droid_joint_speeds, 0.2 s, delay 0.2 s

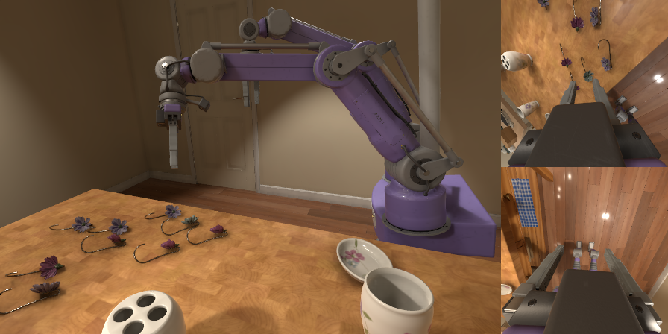R joints -26 24 61 -4 83 27, 472 54 250, 0 0 -100, 0 -100 0, 80. L joints 21 32 79 -25 86 21, 495 488 149, -21 42 -88, 58 -67 -46, 31. Torso joints 280. Camera 44 997 350, 41 -85 -32, -91 -41 -5

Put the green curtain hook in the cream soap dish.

[0.00, -0.02, 0.01, 0.00, 0.00, 0.00, 0.00, 0.04, 0.35, 0.26, -0.24, 0.14, 0.40, 0.67, 0.000]
